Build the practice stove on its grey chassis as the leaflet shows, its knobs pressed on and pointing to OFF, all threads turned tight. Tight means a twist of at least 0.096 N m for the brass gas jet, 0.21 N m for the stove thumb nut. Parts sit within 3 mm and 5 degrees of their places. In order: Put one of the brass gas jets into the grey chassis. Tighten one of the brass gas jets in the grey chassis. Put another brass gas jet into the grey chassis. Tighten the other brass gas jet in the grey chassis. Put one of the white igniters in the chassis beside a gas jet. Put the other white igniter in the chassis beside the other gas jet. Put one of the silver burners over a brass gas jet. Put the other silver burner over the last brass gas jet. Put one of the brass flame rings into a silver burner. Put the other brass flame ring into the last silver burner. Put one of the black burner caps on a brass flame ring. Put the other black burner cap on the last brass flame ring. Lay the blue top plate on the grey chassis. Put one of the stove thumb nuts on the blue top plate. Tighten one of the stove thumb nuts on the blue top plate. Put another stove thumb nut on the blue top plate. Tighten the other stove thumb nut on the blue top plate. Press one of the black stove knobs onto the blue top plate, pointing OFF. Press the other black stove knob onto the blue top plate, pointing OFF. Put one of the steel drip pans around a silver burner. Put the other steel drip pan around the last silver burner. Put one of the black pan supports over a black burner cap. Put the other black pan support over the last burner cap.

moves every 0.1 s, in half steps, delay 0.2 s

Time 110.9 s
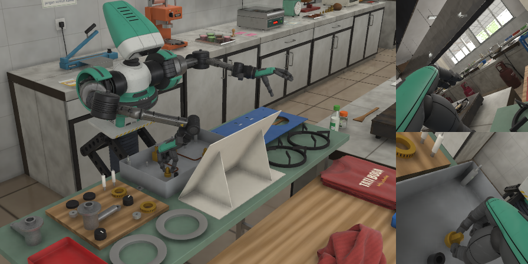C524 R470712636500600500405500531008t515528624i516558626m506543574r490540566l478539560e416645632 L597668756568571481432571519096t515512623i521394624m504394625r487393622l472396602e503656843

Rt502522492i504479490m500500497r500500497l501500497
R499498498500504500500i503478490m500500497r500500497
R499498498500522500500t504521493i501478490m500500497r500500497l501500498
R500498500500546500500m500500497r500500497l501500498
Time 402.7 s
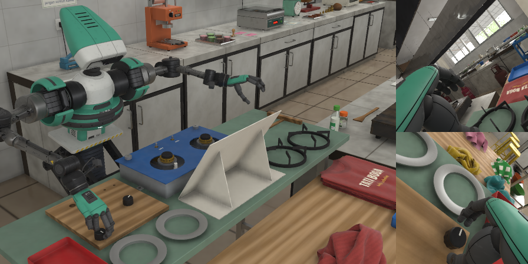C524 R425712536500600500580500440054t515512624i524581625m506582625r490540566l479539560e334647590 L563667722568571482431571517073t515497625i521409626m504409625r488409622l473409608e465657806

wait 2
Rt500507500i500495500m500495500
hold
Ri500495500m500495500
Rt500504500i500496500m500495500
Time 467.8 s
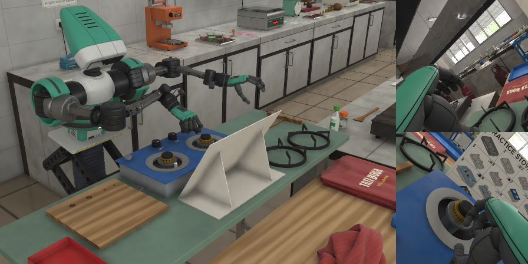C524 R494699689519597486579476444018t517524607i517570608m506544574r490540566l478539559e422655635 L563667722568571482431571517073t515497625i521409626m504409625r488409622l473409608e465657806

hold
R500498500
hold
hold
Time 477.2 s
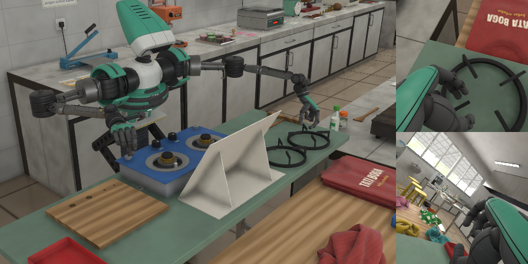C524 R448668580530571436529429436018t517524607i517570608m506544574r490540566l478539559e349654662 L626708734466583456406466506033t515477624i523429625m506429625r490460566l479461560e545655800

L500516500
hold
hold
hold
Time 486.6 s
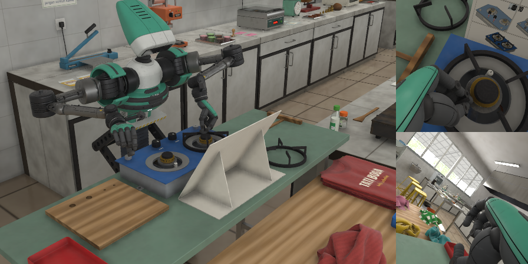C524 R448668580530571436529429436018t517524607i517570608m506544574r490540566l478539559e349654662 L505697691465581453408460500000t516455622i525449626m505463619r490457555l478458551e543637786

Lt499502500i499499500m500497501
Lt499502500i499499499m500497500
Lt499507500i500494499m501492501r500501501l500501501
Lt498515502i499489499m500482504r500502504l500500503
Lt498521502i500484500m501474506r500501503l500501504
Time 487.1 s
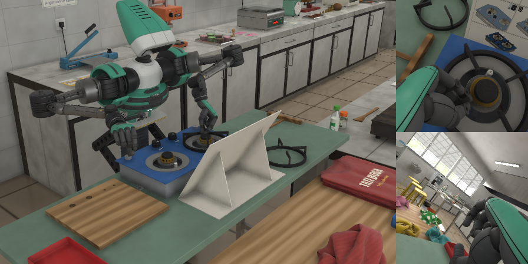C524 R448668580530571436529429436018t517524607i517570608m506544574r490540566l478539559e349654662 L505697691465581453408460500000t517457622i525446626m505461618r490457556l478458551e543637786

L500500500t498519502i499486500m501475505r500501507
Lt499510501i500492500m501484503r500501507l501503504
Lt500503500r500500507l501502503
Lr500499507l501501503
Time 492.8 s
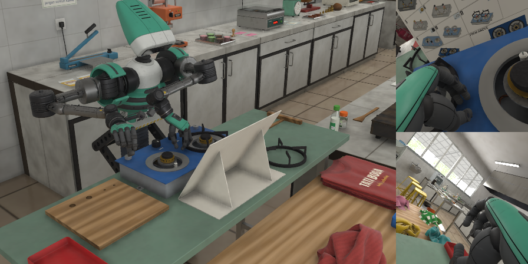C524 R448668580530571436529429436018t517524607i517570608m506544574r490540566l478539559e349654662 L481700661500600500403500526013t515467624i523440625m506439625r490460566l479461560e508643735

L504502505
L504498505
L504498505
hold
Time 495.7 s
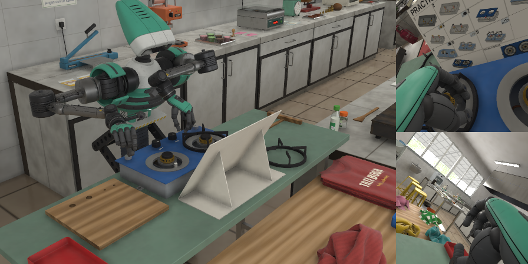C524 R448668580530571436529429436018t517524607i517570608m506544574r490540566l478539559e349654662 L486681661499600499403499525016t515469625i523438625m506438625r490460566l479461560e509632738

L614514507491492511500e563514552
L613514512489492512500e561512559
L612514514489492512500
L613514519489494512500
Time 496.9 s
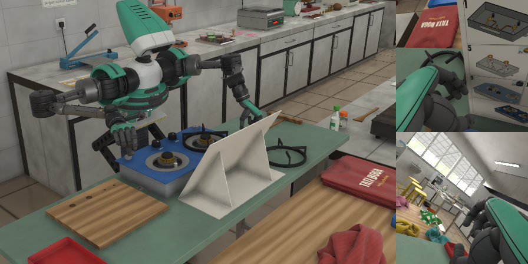C524 R448668580530571436529429436018t517524607i517570608m506544574r490540566l478539559e349654662 L554690672475594475403478512032t515477625i523429625m506429625r490460566l479461560e540644772

L601518553488494510500e513518552
L598522556488492510500e510516549
L591530557489492509500e506520544
L580538553489494509500
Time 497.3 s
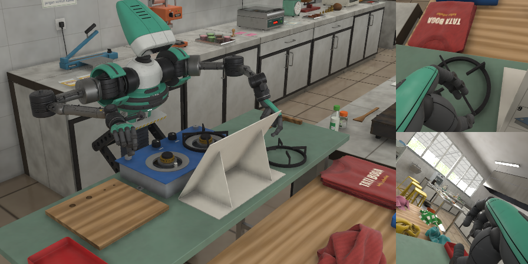C524 R448668580530571436529429436018t517524607i517570608m506544574r490540566l478539559e349654662 L575694682470589466405472510032t515477625i523429625m506429625r490460566l479461560e544649784

L557540538490494506500
L534540524493496504500
L513524510497498503500
L503508503
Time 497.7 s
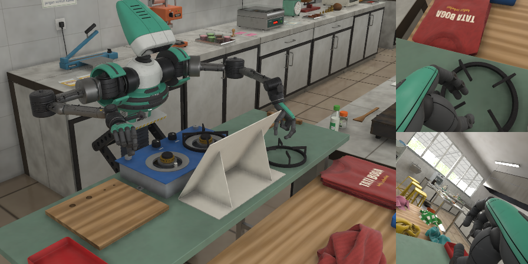C524 R448668581530571436529429436018t517524607i517570608m506544574r490540566l478539559e349654662 L590702691466584458406466507032t515477625i523429625m506429625r490460566l479461560e545654791

hold
hold
L496516501
L494532502500498497500
L496538501
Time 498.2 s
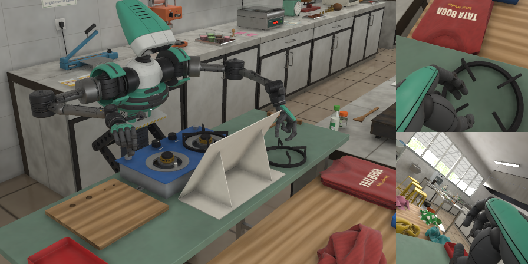C524 R448668580530571436529429436018t517524607i517570608m506544574r490540566l478539559e349654662 L591704692466584457406465507032t515477625i523429625m506429625r490460566l479461560e545656792

L497530500
L498528501
L498526501
L500514500
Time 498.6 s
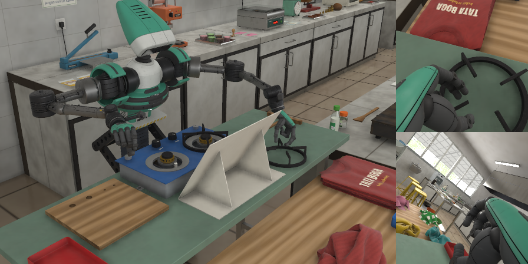C524 R448668580530571436529429436018t517524607i517570608m506544574r490540566l478539559e349654662 L590711692467584457406466506032t515477625i523429625m506429625r490460566l479461560e545658793

L500504500
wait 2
Lt500494500i500505500m500505500
hold
Lt500494500i500505500m500505500
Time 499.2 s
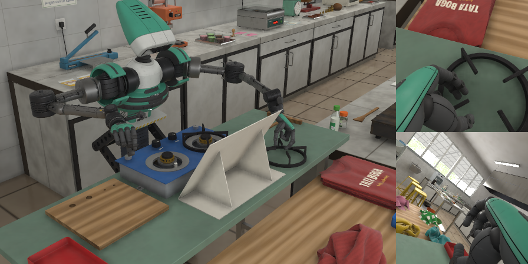C524 R448668580530571436529429436018t517524607i517570608m506544574r490540566l478539559e349654662 L590714692467584457406467506032t515477625i523429625m506429625r490460566l479461560e545660793

Lt500495500i500505500m500505500
Lt500496500i500505500m500505500
Lt500495500i500505500m500505500
Lt500495500i500505500m500505500
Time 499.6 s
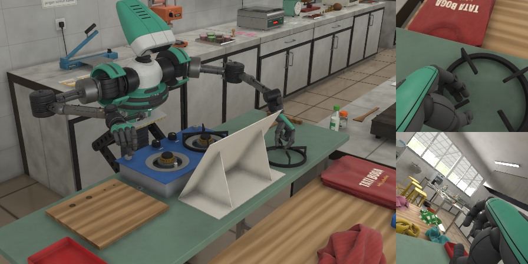C524 R448668580530571436529429436018t517524607i517570608m506544574r490540566l478539559e349654662 L590714692467584457406466506019t515470625i523435625m506435625r490460566l479461560e545660793

Lt500495500i500505500m500505500
Lt500495500i500505500m500505500
Lt500495500i500505500m500505500
Lt500495500i500501500m500505500
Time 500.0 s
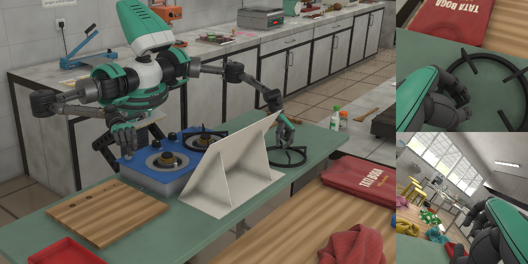C524 R448668580530571436529429436018t517524607i517570608m506544574r490540566l478539559e349654662 L590714692467584457406466506008t515464625i523441626m506441625r490460566l479461560e545660793

Lt501494498i499504499m500502499
Lt502483493i498509496m499506496r500500498l500500498
Lt503474487i497515493m499510493r500500497l501500497
Lt503474487i497516493m499511494
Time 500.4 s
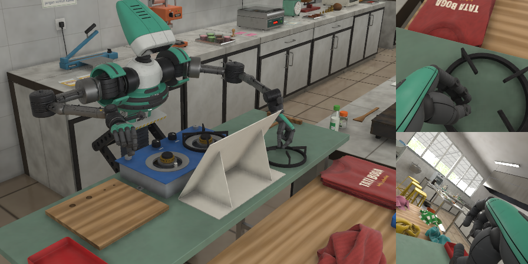C524 R448668580530571436529429436018t517524607i517570608m506544574r490540566l478539559e349654662 L590714692467584457406466506000t515460625i524444626m506447625r490460566l479461560e545660793

Lt503473486i496518492m499511494r500500497l501499497
Lt503471483i496520491m499511493r500500497
Lt504470482i498521490m499511493l500500498
Li500521490m499511493r500500497l500500498
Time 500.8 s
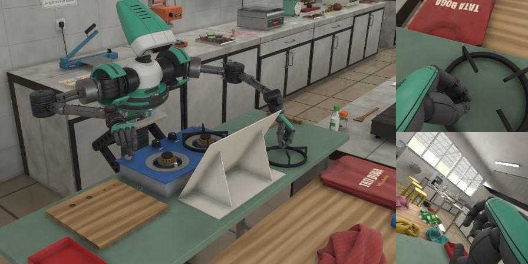C524 R449668580530571436529429436018t517524607i517570608m506544574r490540566l478539559e349654662 L590715692467584457406466506000t516455623i523445625m506451623r490460563l479461557e545660792

Lt502472484l500500498
L500496500t501473484r500499497l500499498
Lt501472484i495522489m499505497l500499498
hold
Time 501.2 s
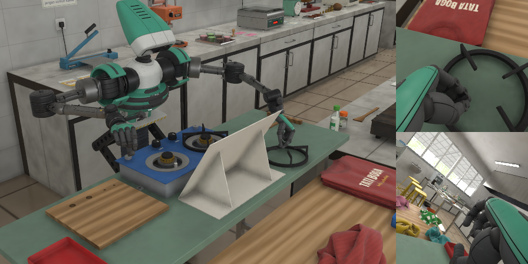C524 R449668580530571436529429436018t517524607i517570608m506544574r490540566l478539559e349654662 L590715692467584457406466506000t517452622i523445625m506457619r491460559l479460554e545660792

Lt500473484r499499499l500499499
L500488500
L498476501
L498466501
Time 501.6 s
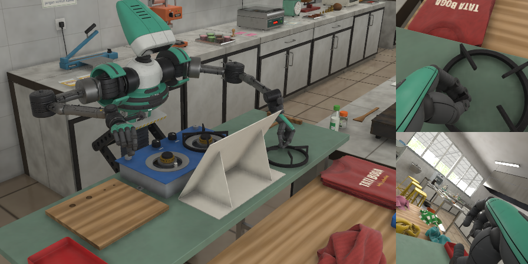C524 R448668580530571436529429436018t517524607i517570608m506544574r490540566l478539559e349654662 L590715692467584457406466506000t518451622i524445625m506457619r490458556l478459551e545660792

L498464501t499473485m499505497r500499500e503480503
L501460502
L501462502t499474485
L500470500497500500500i495524488m499505496
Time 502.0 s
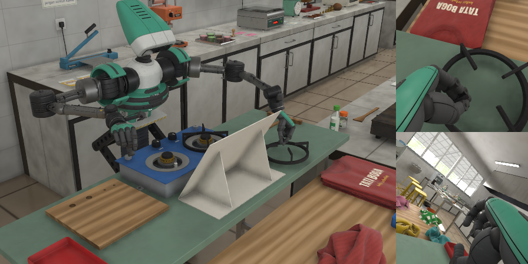C524 R449668580530571436529429436018t517524607i517570608m506544574r490540566l478539559e349654662 L590710692467584457406466506000t517451622i523445625m506458619r490457556l478458551e545657793

hold
hold
L500496503
hold
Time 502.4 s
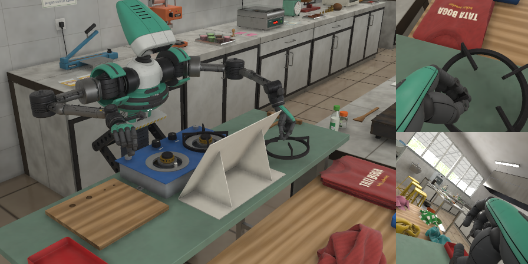C524 R448668580530571436529429436018t517524607i517570608m506544574r490540566l478539559e349654662 L590704692467584457406466506000t517451622i523445626m505458619r490457556l478458551e545655793

L495480507
L492452515t498474485m499505497
L482422526497500500500
L469404534497500503500
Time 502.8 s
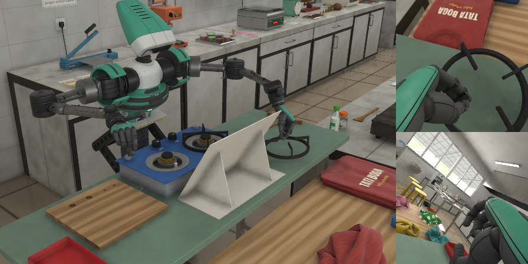C524 R449668580530571436529429436018t517524607i517570608m506544574r490540566l478539559e349654662 L590704693467584457406466506000t517451622i523445626m505458619r490457556l478458551e545655793

L455398536e500464543
L442402534t498475486e497462542
L430410526
L416420516
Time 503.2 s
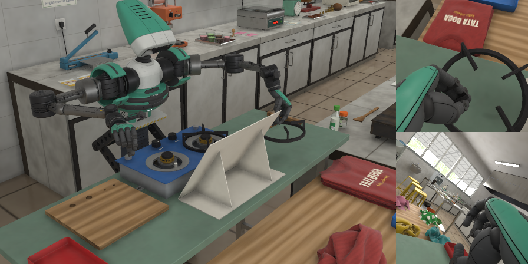C524 R449668580530571436529429436018t517524607i517570608m506544574r490540566l478539559e349654662 L584686699466583456406465506000t517451622i523445626m505458619r490457556l478458551e545649801

L405434505498500504500
L394448493
L391462483t497475486
L389474472498502501500e499478477
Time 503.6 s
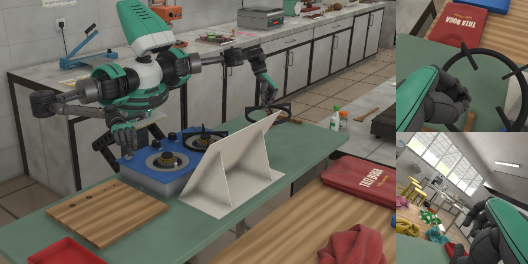C524 R448668580530571436529429436018t517524607i517570608m506544574r490540566l478539559e349654662 L570671702467583456406465506000t517451622i523445626m505458619r490457556l478458551e544644807

L389486463e499476464
L390496457
L393504455498500504500t496476486i494525487
L396510452
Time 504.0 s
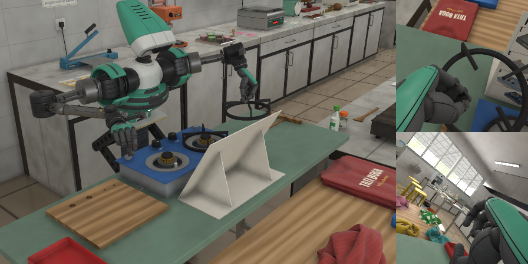C524 R448668580530571436529429436018t517524607i517570608m506544574r490540566l478539559e349654662 L548664698465582455407464506000t517451622i523445626m505458619r490457556l478458551e544639803

L398512448e491486428
L399514444i494524488e486484422
L401516443e481484419
L402516441497500503500
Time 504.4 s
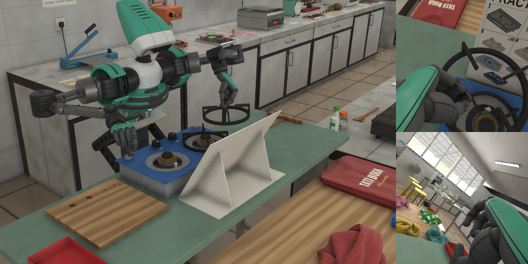C524 R448668580530571436529429436018t517524607i517570608m506544574r490540566l478539559e349654662 L525666689464582455408462506000t517451622i525445625m505458619r490456556l478458551e543637790

L407516440t495477487i494525487m499505496
L408516439
L409516436496500501500e454496413
L407518435e447492416
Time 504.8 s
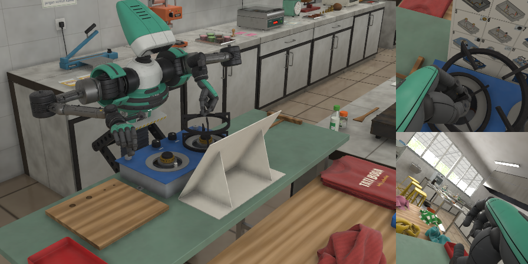C524 R448668580530571436529429436018t517524607i517570608m506544574r490540566l478539559e349654662 L504670676463581455408461506000t516451622i523445626m505459619r490457555l478458551e538635771

L409520433i493523488
L412526434498500501500
L418534438497500503500
L430544446
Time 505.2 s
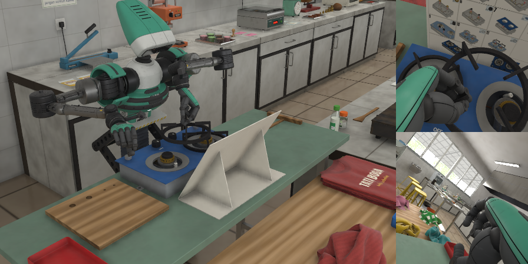C524 R448668580530571436529429436018t517524607i517570608m506544574r490540566l478539559e349654662 L485674662462581454408461506000t516451622i525446625m505459618r490456556l478458551e527634753

L451548461e458520460
L477548480e479518479
L495534494e495510494
hold
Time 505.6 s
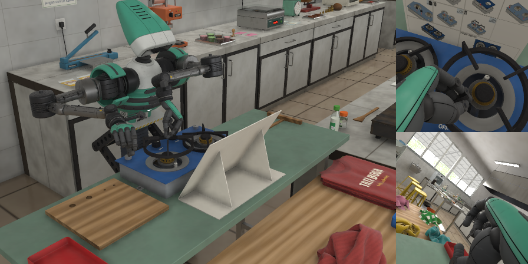C524 R448668580530571436529429436018t517524607i517570608m506544574r490540566l478539559e349654662 L468683650461580454409460506000t516451622i525446625m505459618r490456556l478458551e515638740

hold
L503498503
hold
Li493524487m499504497
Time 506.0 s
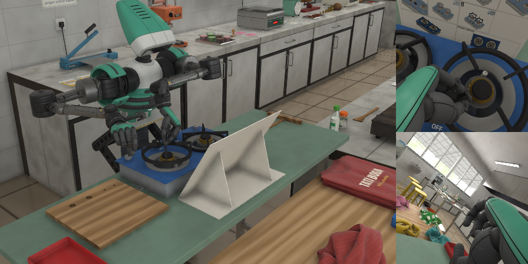C524 R448668580530571436529429436018t517524607i517570608m506544574r490540566l478539559e349654662 L466689648461580454409460507000t516451622i525446625m505459618r490456556l478458551e514640739

hold
L501494502
hold
Li494525487m499504498
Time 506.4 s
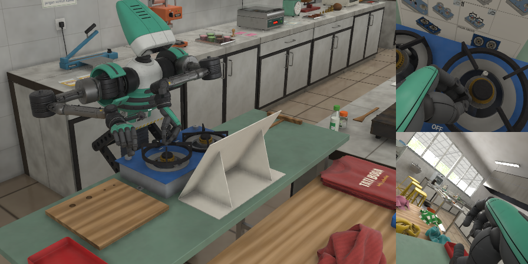C524 R448668580530571436529429436018t517524607i517570608m506544574r490540566l478539559e349654662 L467689648461580454409460507000t516451622i524446625m505459618r490456556l478458551e514640739

hold
hold
L500508500500498503500
L500520497
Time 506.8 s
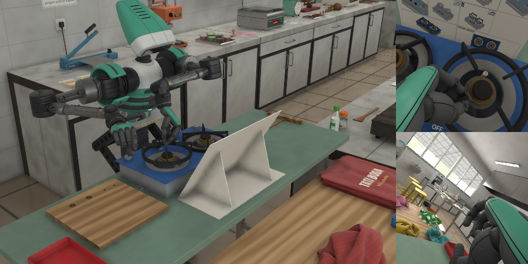C524 R448668580530571436529429436018t517524607i517570608m506544574r490540566l478539559e349654662 L467689648461580454409460507000t516451622i524446625m505459618r490457555l478458551e514640739

L499524498501498502500
L500518500
L500510503i494526486
hold
